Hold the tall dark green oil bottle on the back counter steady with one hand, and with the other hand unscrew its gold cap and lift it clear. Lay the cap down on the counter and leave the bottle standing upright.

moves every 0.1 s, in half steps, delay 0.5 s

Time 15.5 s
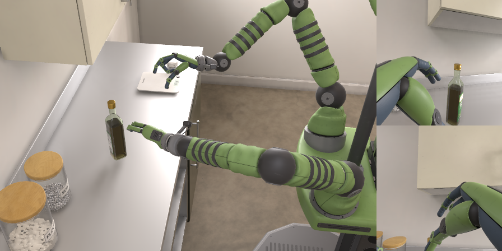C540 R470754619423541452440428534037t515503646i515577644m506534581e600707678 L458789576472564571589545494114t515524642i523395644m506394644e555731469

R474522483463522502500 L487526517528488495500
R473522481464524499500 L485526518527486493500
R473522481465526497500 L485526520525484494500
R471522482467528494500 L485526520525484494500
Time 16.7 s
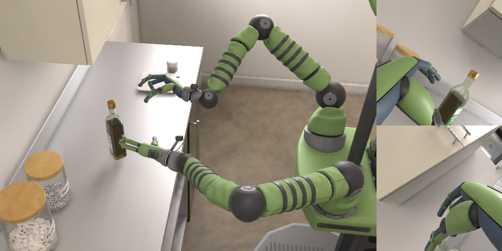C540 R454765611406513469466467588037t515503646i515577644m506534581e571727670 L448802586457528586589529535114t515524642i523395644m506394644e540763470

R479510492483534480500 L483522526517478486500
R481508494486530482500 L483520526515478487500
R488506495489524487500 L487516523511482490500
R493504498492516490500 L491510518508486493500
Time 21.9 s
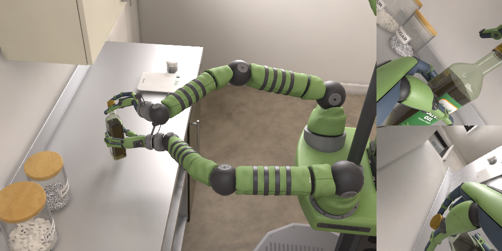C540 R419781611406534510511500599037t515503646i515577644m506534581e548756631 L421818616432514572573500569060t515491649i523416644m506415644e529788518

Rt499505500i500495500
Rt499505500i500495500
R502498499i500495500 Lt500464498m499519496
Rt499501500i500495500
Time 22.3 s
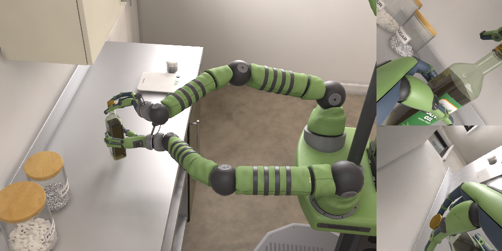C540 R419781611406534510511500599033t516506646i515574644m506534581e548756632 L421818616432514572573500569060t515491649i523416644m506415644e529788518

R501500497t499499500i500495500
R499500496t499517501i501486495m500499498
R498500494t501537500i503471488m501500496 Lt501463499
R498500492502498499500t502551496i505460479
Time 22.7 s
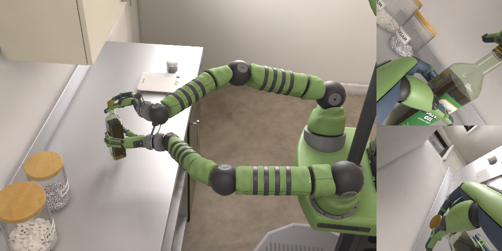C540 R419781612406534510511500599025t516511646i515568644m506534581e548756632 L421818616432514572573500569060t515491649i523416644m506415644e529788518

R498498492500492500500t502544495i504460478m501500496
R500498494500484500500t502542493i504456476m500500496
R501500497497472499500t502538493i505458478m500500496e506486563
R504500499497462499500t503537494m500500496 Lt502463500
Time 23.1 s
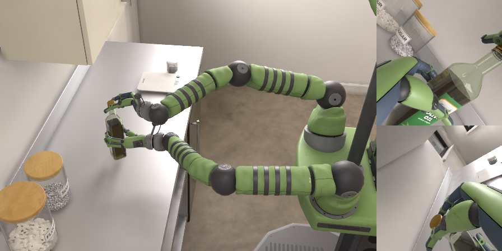C540 R419781611406534510511500599021t516514647i516564644m506535580e548756631 L421818616432514572573500569063t514493648i522416644m505415644e529788518

R504500501497456499500
R507500502497454499500i504456477m501500496
R508500504497454499500i505455476
R510500505497454499500
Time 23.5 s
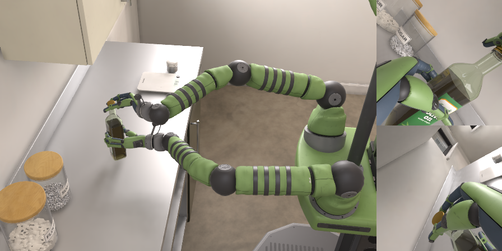C540 R418781610406534505505499600010t515526648i516565644m506537578e548756632 L421818616432514572573500569064t514495648i522416644m505415644e529788518

R510500505498454501500i504457477m500500496
R510500505498454501500i504460480m500500497
R508498506499452498500i504458478m500500497
R508498504499452498500
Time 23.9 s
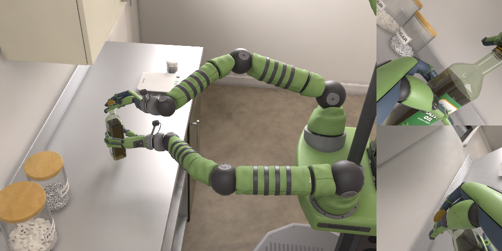C540 R418781608408534481479499598006t516530648i516564643m506538575e550752647 L421818616432514572572500569064t514495648i523416644m505415644e529788518

R508498504497452499500
R508498504497452499500
R506498506497450499500
R506498506497450499500i503462480m500498499
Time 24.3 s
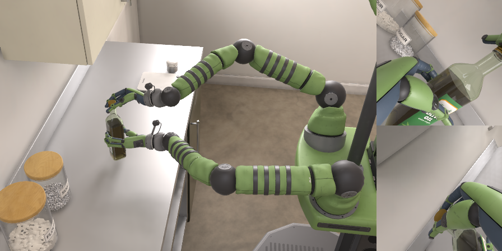C540 R420782608418534455451499587005t517531649i517562643m507539570e556748663 L421818616431514571572501570064t514495648i523416644m506415644e529788518

R506500506498452501500i502464481
R504500505498454501500
R504500507497454499500
R504498505497454499500
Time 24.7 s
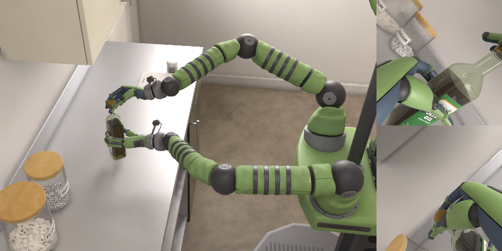C540 R421782608431535436432499573005t517530649i517560643m507540570e559748669 L421818616431514571572501570064t514495648i523416644m506415644e529788518

R504498505497456499500
R502498506497458499500
R504498505499464498500
R505498503499470498500
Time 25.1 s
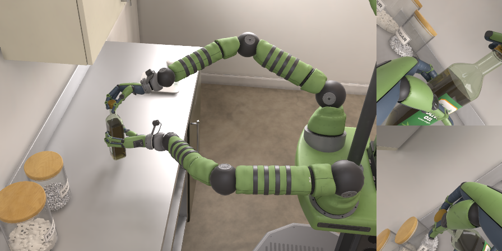C540 R422782608452535419414499551005t517530649i517560643m506540570e560747672 L421818616432514572572501569064t514495648i523416644m506415644e529788518

hold
R504498501499492498500
hold
hold
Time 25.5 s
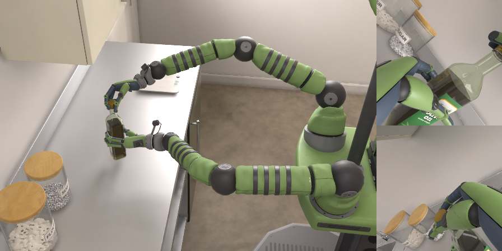C540 R424781609478534409403499523005t517530649i517560643m506540570e555750663 L421818616432514572573501569064t514495648i523417644m506415644e529788518

hold
R502498499t502525496i501472488m500499499
R499498503t501508499i500490497m500499500
R497498505t500499500i501500500m500500501
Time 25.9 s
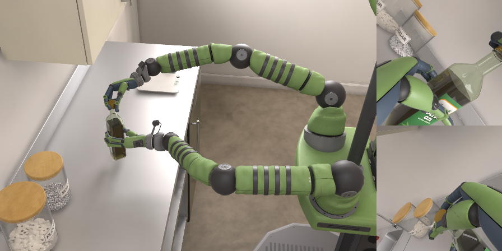C540 R424781609486534407401500515005t517530649i517560643m506540570e553754660 L421818616432514572573501569064t514495648i523417644m506415644e529788518

R496496508500502500500i501500499
R494494508500508500500t499500500i500500499 Lt503464500i498535492m500518497
R494494508502518499500t500499500i500500499
R498492507502530499500t499493500i500504500m500499501
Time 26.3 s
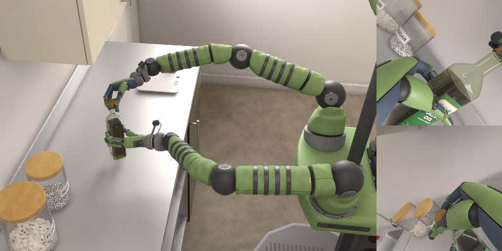C540 R424781609486534407401500515006t517530649i516561643m506540570e553754660 L421818616432514572573501569064t514495648i523417644m506415644e529788518

R505494503504538499500t499482499i499511500m500499503
R508494499504542499500t498479497i498513500m500497505
R510496497506544498500t498485497i498507500m500495508
R510496497506544498500t499496498i499501500
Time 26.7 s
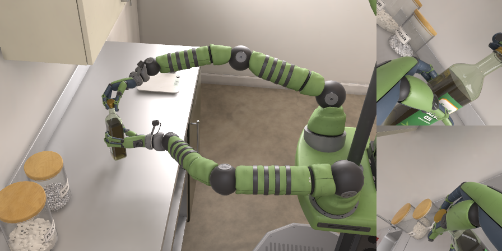C540 R423781610484534407401500517011t517526649i517564644m506540571e552755659 L421818616432514572573500569064t515495648i523417645m506415645e529788518

R510498497503546497500i500498500m500499502
R510496497503544497500m500499502e509498516
R509496495503544497500i500499500
R509494495505544496500t500501500m500499501
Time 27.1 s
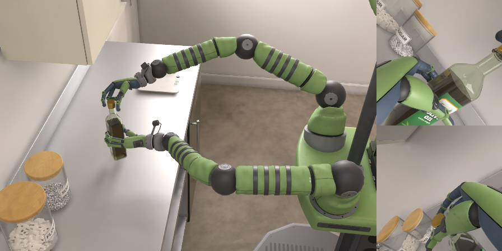C540 R421781611463536414408500539034t515508647i516576644m506537575e558745664 L421818616432514572573500569064t515495647i524417645m506415645e529788518

R508494493503546497500m500499501
R506494494503546497500
R504498494503546497500
R504498492503544497500
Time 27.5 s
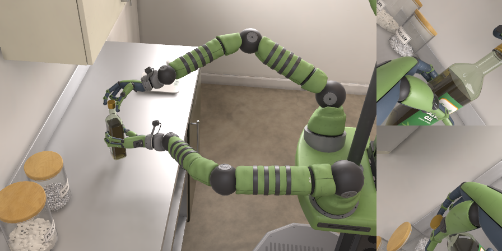C540 R421780612442538428422500563034t515506646i515575644m506535579e562741669 L421818616432514572573500569064t515495647i524417645m506415645e529788518

R503498491503544497500
R503496491503544497500e473514435
R503498491503546495500
R503498491501546496500
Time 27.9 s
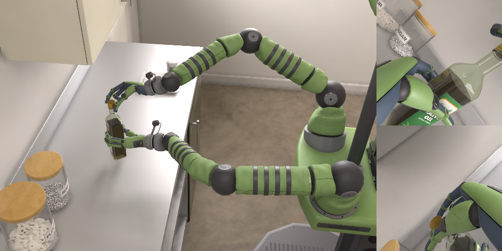C540 R421780612426541447442501582033t516506646i515574644m506535579e561739665 L421818616432514572573500569064t515495647i524417645m506415645e529788518

R503498491501546496500
R501496491501544497500
R501496491501544497500
R500498494501538497500
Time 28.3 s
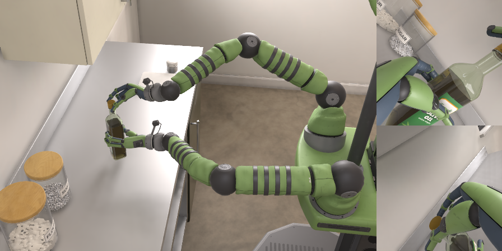C540 R421780612415543470466500594033t516506646i515574644m506535579e558738654 L421818616432514572573500569064t515495647i524417645m506415645e529788518

R503498495501530497500m500499501
R503498497
hold
R503498501500502500500
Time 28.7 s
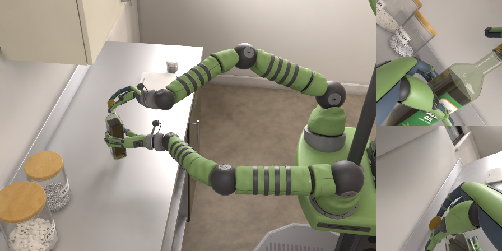C540 R421780612411546494494500600033t516506646i515574644m506535579e553742641 L421818616432514572573500569064t515495647i524417645m506415645e529788518

R503498501
hold
R502498499t500503500i500498500m500499502
R500500500t500505500i500495500
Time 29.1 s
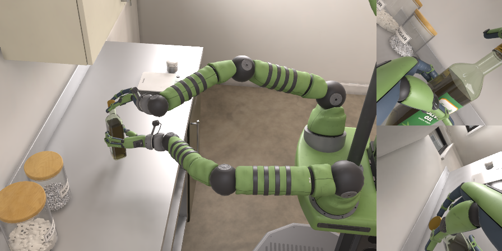C540 R421780612412547509510500600033t516506646i515574644m506535579e550748628 L421818616432514572573500569064t515495647i524417645m506415645e529788518

R496500501t499505500
Rt499505500i500495500
Rt499505500i500495500
R503498501t499500500
Rt499504501i500496499m501499500
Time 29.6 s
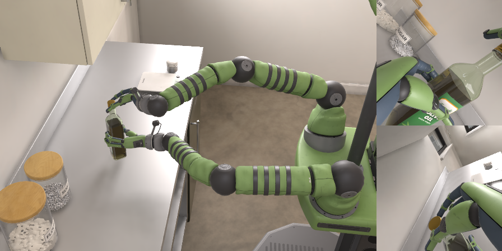C540 R421780612412547509511500599033t516507646i515574644m506535579e550749627 L421818616432514572573500569064t515495647i524417645m506415645e529788518

R503498501500492500500t499514501i501488496m501499497
R503498501500484500500t500525501i502480493m501500496
R503498503500472500500t500525500i502478492m500500496
R503498503498462501500t500524500i502476492m500500496
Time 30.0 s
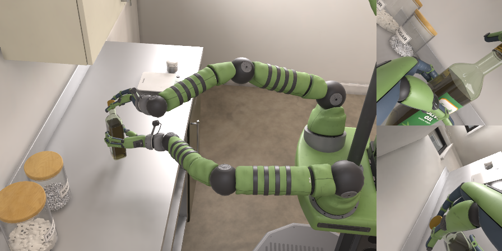C540 R420780612412547509510500599024t516513646i515568644m506535580e550750626 L421818616432514572573500569064t515495647i524417645m506415645e529788518

R504498505498456501500t500521499m500500496
R504498507497454499500i502475491
R504498507499454498500t501518499m501500496
R504498505499454498500i501476491 Lt501462500i497534491m500517496
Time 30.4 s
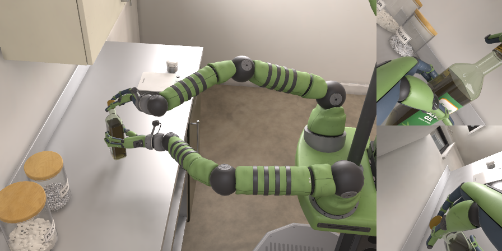C540 R420780612412547506507499600019t516517647i516567643m506535579e550748629 L421818616432514572573500569064t515495647i524417645m506415645e529788518

R504498505498456501500
R504498505498456501500m500500496
R502498506497456499500
R502498506499454498500e514510556
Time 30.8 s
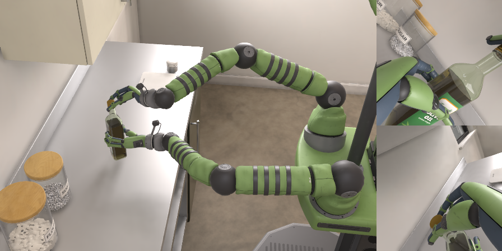C540 R420780611413547485482500598016t515521648i516568644m506536577e554741643 L421818616432514572573500569064t516495647i524417645m506415645e529788518

R502500506499454498500t502517499m500500496
R502500506499454498500
R502500506499456498500
R499500504497458499500m501500496e501514515
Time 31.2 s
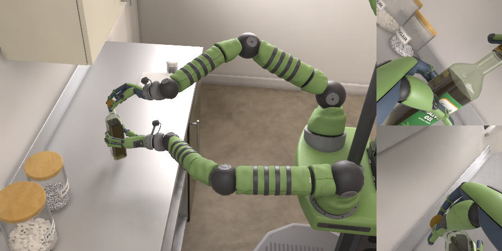C540 R421780611420547462456500590016t515522648i516568644m506537576e558738656 L421818616432514572573500569064t516495648i523417645m506415645e529788518

R501500502497464499500e494524515
R500500500498470501500
R499500498500476500500
R502500499500476500500
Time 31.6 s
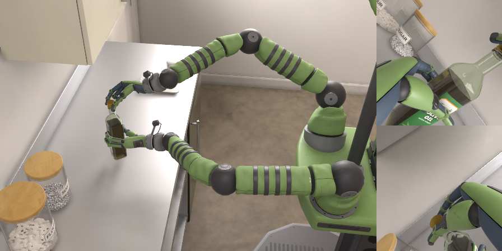C540 R421780611434547441433500574017t515521648i515568644m506537573e561739665 L421818616432514572573500569064t516495648i523417645m506415645e529788518

R502498499499474498500
R501498502499468498500
R501496502499464498500
R499496504500460500500
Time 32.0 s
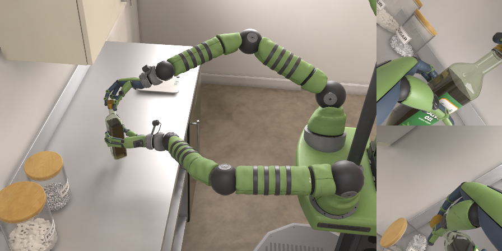C540 R421780611450547428418500557017t515521648i515568644m507537571e561742668 L421818616432514572573500569064t516495648i523417645m506415645e529788518

R499498504500460500500
R501498502500464500500
R504500499500474500500
R505500496500486500500
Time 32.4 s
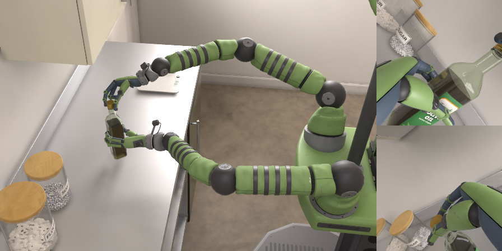C540 R421780611461547421410500544017t515521648i515568644m507537571e558757674 L421818616432514572573500569064t516495648i523417645m506416645e529788518

hold
hold
hold
hold
